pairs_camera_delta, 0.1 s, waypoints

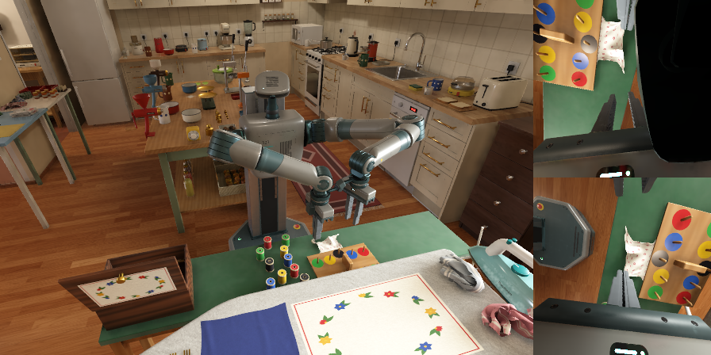R 192 223 1117, 3 85 53, 33 49 -80, 2. L 338 163 1151, 2 84 54, -57 -43 69, 29. Base. Camera 1633, -3 -84 -54

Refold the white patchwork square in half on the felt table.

R: position x=-19 y=+5 z=-1 rotation rx=+0.1 ry=+1.1 rz=+0.8 grip=-2 | L: position x=-22 y=+14 z=+0 rotation rx=+0.1 ry=+0.2 rz=+0.3 grip=-3 | base forward=+0 left=+0 turn_left=+0.0
